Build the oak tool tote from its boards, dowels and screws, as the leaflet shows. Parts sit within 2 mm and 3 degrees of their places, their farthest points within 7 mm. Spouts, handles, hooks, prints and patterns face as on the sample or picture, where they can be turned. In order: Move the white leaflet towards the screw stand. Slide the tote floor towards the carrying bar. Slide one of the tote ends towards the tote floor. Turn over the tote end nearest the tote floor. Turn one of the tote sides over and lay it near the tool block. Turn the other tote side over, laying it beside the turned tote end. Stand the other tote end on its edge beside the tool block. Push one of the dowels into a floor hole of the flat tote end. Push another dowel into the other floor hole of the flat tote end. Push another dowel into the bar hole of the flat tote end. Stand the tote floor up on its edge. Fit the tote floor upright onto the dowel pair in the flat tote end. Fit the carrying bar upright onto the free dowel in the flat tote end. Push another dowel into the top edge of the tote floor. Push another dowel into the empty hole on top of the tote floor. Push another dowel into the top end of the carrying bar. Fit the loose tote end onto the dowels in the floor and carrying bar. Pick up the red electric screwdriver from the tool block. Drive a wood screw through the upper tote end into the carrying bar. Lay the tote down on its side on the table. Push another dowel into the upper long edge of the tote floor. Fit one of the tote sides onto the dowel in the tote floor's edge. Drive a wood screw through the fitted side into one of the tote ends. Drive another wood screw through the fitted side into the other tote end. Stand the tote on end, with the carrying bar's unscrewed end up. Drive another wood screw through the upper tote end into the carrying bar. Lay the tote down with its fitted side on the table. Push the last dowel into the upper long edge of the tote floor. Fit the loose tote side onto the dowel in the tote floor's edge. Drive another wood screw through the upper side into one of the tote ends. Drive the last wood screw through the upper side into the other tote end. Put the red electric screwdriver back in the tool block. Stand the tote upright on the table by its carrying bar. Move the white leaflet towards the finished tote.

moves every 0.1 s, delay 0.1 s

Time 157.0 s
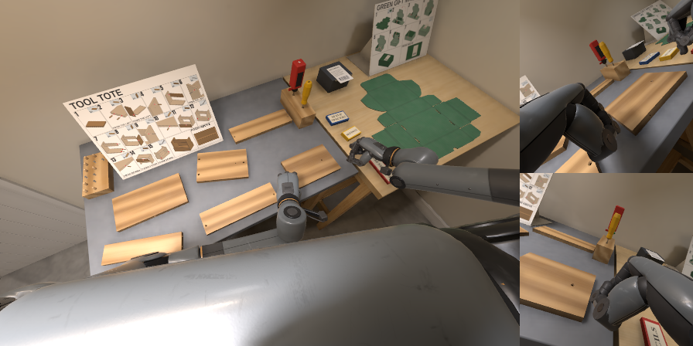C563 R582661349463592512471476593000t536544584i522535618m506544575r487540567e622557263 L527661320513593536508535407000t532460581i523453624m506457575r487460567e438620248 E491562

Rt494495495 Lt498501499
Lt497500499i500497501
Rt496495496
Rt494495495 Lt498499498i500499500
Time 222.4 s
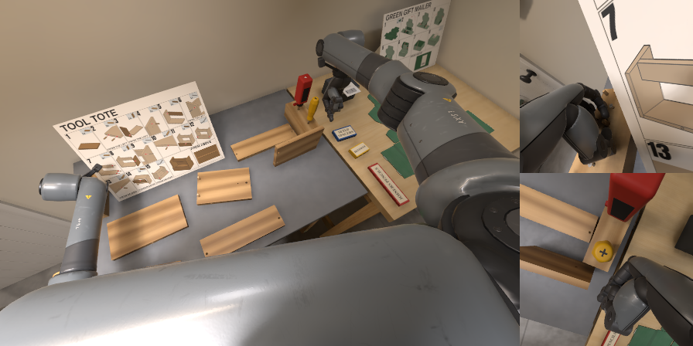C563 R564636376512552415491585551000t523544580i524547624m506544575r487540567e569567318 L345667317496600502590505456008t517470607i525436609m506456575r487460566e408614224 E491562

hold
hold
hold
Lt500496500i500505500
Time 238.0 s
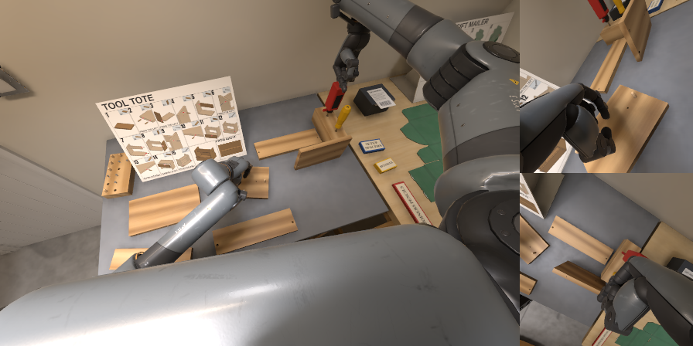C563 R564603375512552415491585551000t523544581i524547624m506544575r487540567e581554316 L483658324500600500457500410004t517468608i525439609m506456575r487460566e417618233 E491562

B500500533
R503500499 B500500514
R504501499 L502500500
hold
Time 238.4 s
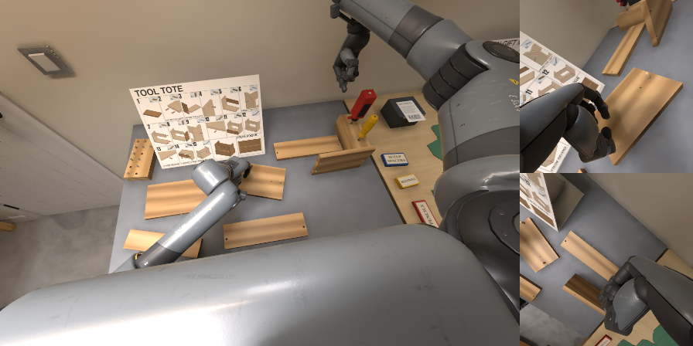C562 R564603375512552415491585551000t523544581i524547624m506544575r487540567e581554316 L483658325500600500457500410004t517468608i525439609m506456575r487460566e417618233 E491562

hold
hold
hold
hold
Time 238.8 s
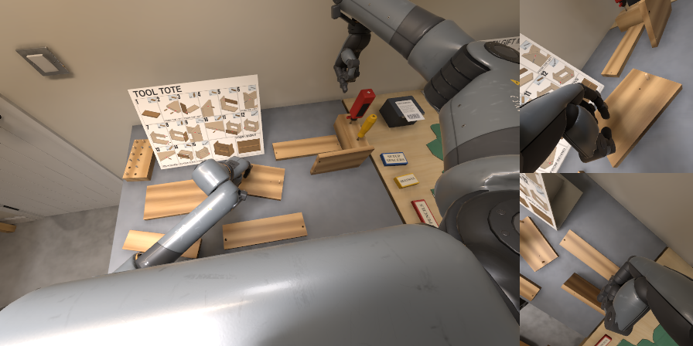C563 R564603375512552415491585551000t523544581i524547624m506544575r487540567e581554316 L482658325500600500457500410004t517468608i525439609m506456575r487460566e417618233 E491562

hold
hold
hold
Lt510496502i501491505m500500505r500500501
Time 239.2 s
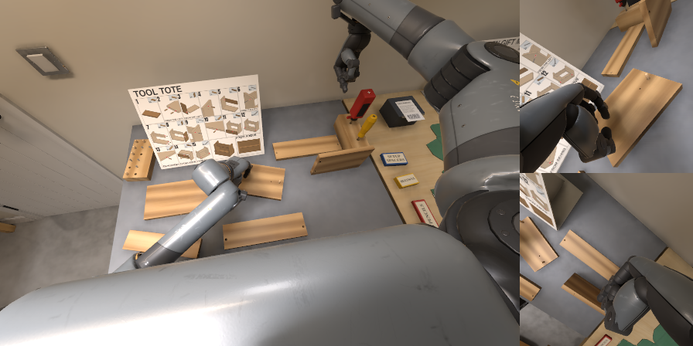C562 R564603375512552415491585551000t523544581i524547624m506544575r487540567e582554316 L483658325500600500457500410004t517468608i525439609m506456575r487460566e417618233 E491562

Lt532481501i503466510m500492528r501502513
Lt545463491i505442502m500452549r499479544
Lt537450476i507435483m500408531r495429548
Lt511448466i505456479m500408499r491400515
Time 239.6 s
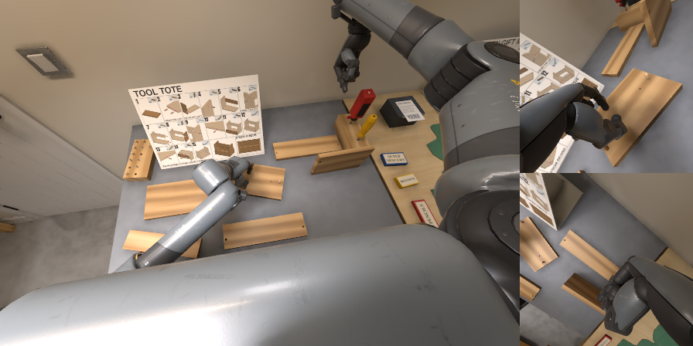C562 R564603375512552415491585551000t523544581i524547624m506544575r487540567e582554316 L483658325500600500457500410011t550451609i528403620m506445608r487460586e417618233 E491562

Lt491462474m500444480
Lt490483489i501494494
Lt494498500i499507507m500501501r499494494
Lt497513508i496535525m500537517r502518511
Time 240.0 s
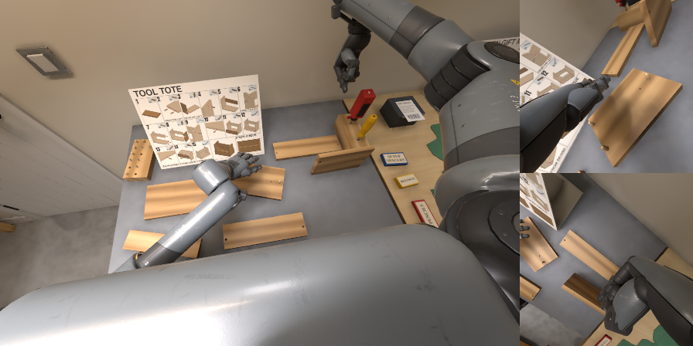C563 R564603375512552415491585551000t523544581i524547624m506544575r487540567e581554316 L483658325500600500457500410026t561399576i533359599m506353608r479362603e417618233 E491562

Lt491527512i493567528m500584505r506563515
Lt479539508i492577515m500590468r508591484
Lt469542498i495558501m500558452r506572452
Lt474531494i497531495m500519465r502532453
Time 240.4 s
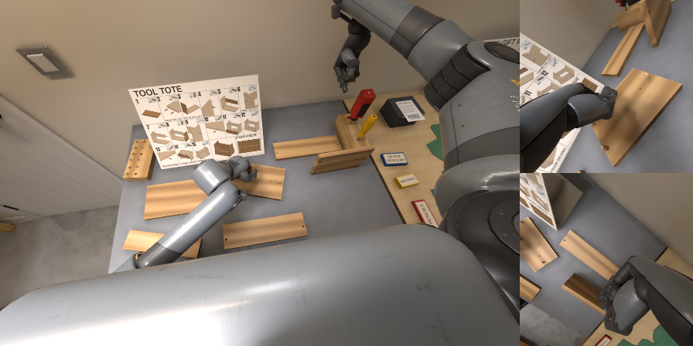C562 R564603375512552415491585551000t523544581i524547624m506544575r487540567e582554316 L483658325500600500457500410000t550424587i526423629m506437611r485428615e417618233 E491562

Lt486517497i499510497
Lt490505495i500498501m500501495r500501494
R499500499 L499500499t491503497i501494502m500500498r500500498
R491505494504499502500e515496493 L487500496501497499500t492503496i501492503
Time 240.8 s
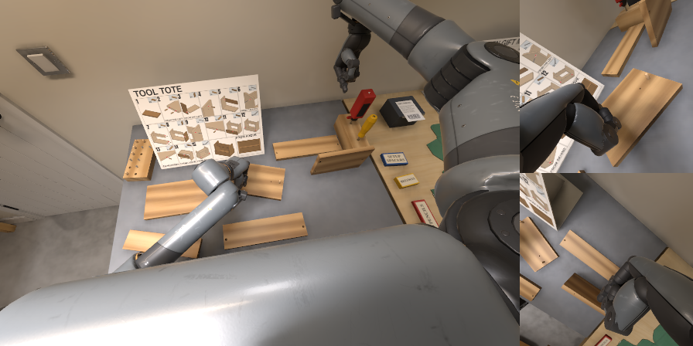C562 R564603375512552415491585551000t523544581i524547624m506544575r487540567e582554316 L483658325500600500457500410000t535453586i523460621m506456576r487460568e417618233 E491562

R480511486507499503500e527496485 L472501491502494497500t492503497r500500499
R470515478510498505500 L458501485503491495500t492503497i501490504
R462518473513498506500 L449501482504489495500t492503497
R460519472514498507500 L446501482504489495500
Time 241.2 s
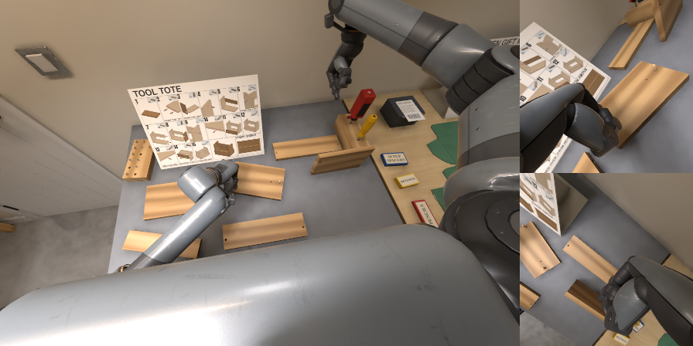C563 R556608370511560421487580559000t523544581i524547624m506544575r487540567e590553311 L472658321504600502464504407000t535455585i523461620m506456575r487460567e411616223 E491562

R460520472514498507500 L446502482503489494500t492504497
R461521474514498507500 L447503483503488494500t493504496
R461522474514497508500 L447503483504488495500t493504497
R461522473514497508500 L447502483504488495500i501488504
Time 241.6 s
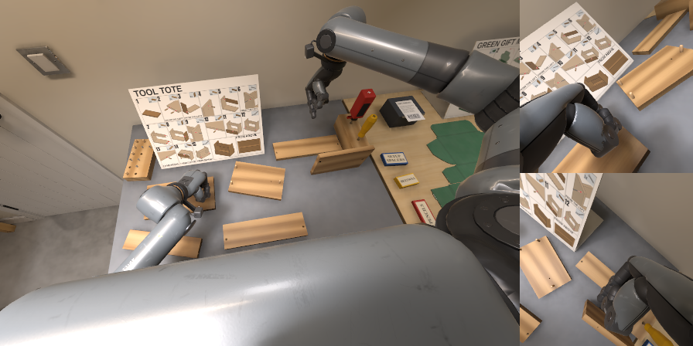C562 R539617359508576436478564573000t523544581i524547624m506544575r487540567e600556303 L450659314512599509481511402000t535455585i523462620m506456575r487460567e404607205 E491562

R461521472514498507500 L446502482503488495500t496500497i500496501
R461521472513498507500 L446502482503488495500t499500497i500497501
R461522472513498507500 L446502483504489495500i500496501
R461523473514497507500 L447502483504488495500
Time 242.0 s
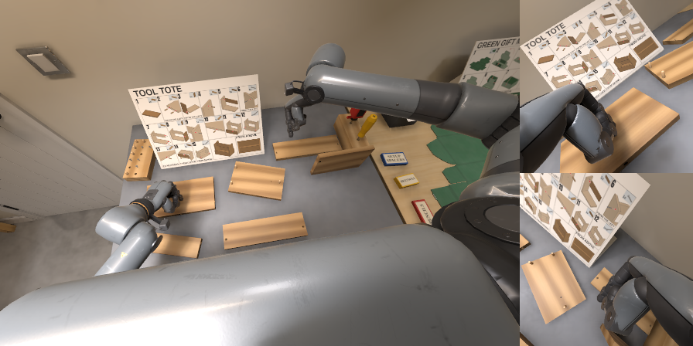C562 R522627348501588453469545584000t523544581i524547624m506544575r487540567e604562298 L427660308517597516499517401000t528459582i523454623m506456575r487460567e401597191 E491562

R461523473514497507500 L447502482503488495500t499500499i500498501
R461522472514497507500 L447502482503488495500i500497501
R461522472514497507500 L449502483504489495500t498498498i500499500
R461522472514497507500 L457502486503491496500t498498498
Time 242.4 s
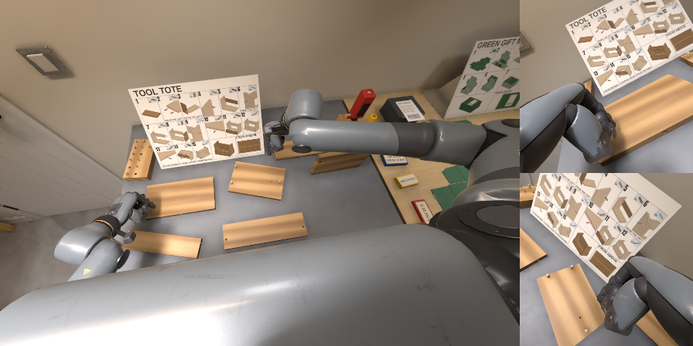C562 R505636337494596471462524589000t523544581i524547624m506544575r487540567e602573295 L404660300522594525518521404000t527459582i524452624m506456575r487460567e399587183 E491562

R461523473514498507500 L468501490502493498500t498498499
R461523473515498507500 L482500494501496499500t498499499i500502500
R462523473515497507500 Lt499499499i500502499
R462523472514497507500 Lt499499499
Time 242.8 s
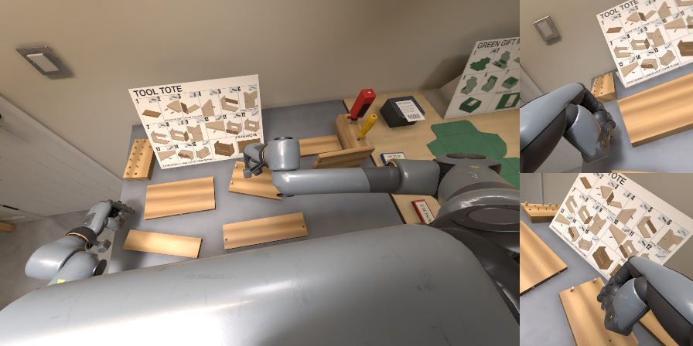C562 R488646326485598491457502590000t523544581i524547624m506544575r487540567e595591289 L390661296524592530528523407000t525457581i524452624m506456575r487460567e397582181 E491562

R463523473514498507500e475534478 L501500501
R462523473514497507500e474530479 Li500499501
R464522474514497507500e474526479 L500501500
R470518478512498506500
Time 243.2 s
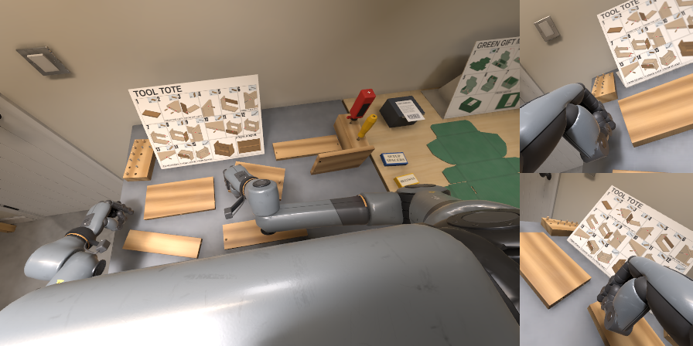C562 R471656315475596510455479587000t523544581i524547624m506544575r487540567e584606280 L390661296523592530528523407000t524456581i523454623m506456575r487460567e397582181 E491562

R477513484509498504500
R488507491
hold
R500501501500500501500
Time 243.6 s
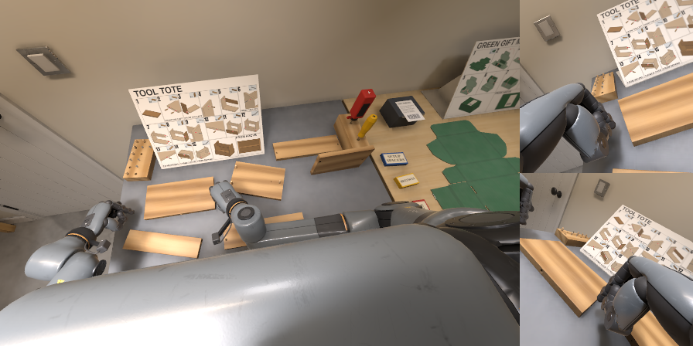C562 R461662308469593522454465582000t523544581i524547624m506544575r487540567e577613274 L390661296523592530528523407000t524456581i524452624m506456575r487460567e397583181 E491562

hold
hold
hold
hold
R501499501
